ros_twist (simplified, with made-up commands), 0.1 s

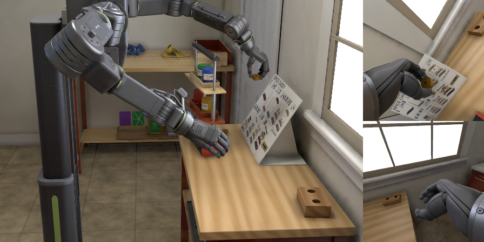R 371 -330 303, 46 54 -71, 77 -64 0, 24, tips 13 21 104, 18 58 106, 3 58 105, -11 58 103, -23 60 91. L 602 238 347, -4 21 -98, -97 21 8, 24, tips 12 -20 105, 18 -58 106, 4 -56 105, -10 -50 102, -23 -53 91. Base. Camera 162 -1547 796, 8 94 -33, 100 -9 1

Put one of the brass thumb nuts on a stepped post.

right_twist: {linear: {x: 0.002, y: -0.003, z: -0.002}, angular: {x: 0.00, y: 0.00, z: 0.00}}
right_gripper: {position: 0.024}
right_thumb: {thumb_x: 0.000, thumb_y: 0.000, thumb_z: 0.000}
right_index: {index_x: 0.000, index_y: 0.000, index_z: 0.000}
right_middle: {middle_x: 0.000, middle_y: 0.000, middle_z: 0.000}
right_ring: {ring_x: 0.000, ring_y: 0.000, ring_z: 0.000}
right_little: {little_x: 0.000, little_y: 0.000, little_z: 0.000}
left_twist: {linear: {x: -0.059, y: 0.049, z: 0.116}, angular: {x: -0.08, y: 0.05, z: 0.09}}
left_gripper: {position: 0.009}
left_thumb: {thumb_x: 0.000, thumb_y: 0.000, thumb_z: 0.000}
left_index: {index_x: 0.000, index_y: 0.000, index_z: 0.000}
left_middle: {middle_x: 0.000, middle_y: 0.000, middle_z: 0.000}
left_ring: {ring_x: 0.000, ring_y: 0.000, ring_z: 0.000}
left_little: {little_x: 0.000, little_y: 0.000, little_z: 0.000}
cmd_vel: {linear: {x: 0.000, y: 0.000}, angular: {z: 0.00}}
